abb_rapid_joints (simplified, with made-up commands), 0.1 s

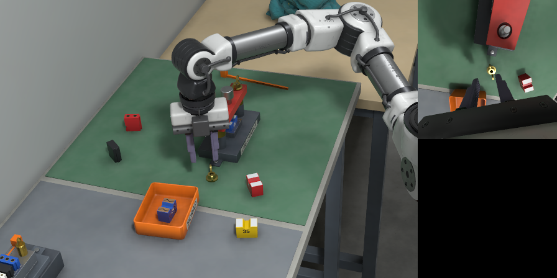R joints 57 106 -79 108 -71 95 -64, 695 2 66, -1 0 -100, -88 -47 0, 34. Torso joints 543. Base. Camera 167 994 932, 37 -71 -59, -91 -40 -8
MoveAbsJ [56.6,105.9,-79.1,108.3,-71.1,95.0,-64.0], v10, fine, tool0;
g_MoveTo 34.1;
Set_torso [543.5];
Set_base [0.0,0.0,0.0];

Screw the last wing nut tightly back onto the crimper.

MoveAbsJ [56.7,105.6,-79.3,108.6,-71.5,94.7,-64.5], v40, fine, tool0;
